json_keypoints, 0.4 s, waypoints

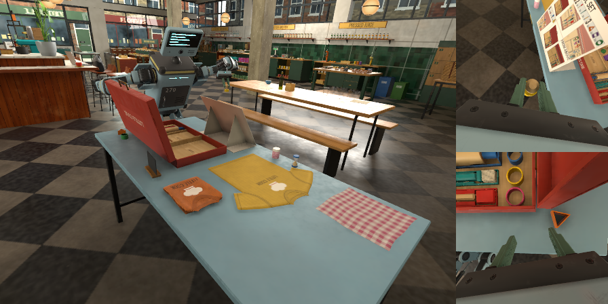R 341 -496 97, 35 8 -93, 22 -97 0, 66. L 514 238 290, 64 -22 -74, -33 -94 0, 25. Base. Camera 2024 -978 588, -70 58 -41, 63 78 4
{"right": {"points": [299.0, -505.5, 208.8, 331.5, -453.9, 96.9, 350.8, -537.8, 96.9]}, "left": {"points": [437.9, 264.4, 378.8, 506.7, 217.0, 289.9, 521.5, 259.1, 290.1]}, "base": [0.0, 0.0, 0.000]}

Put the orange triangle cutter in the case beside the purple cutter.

{"right": {"points": [308.0, -594.4, 177.2, 348.5, -537.6, 70.5, 374.2, -619.8, 71.2]}, "left": {"points": [438.2, 264.4, 379.1, 509.3, 223.4, 290.2, 519.5, 252.7, 290.3]}, "base": [0.0, -0.2, 0.000]}
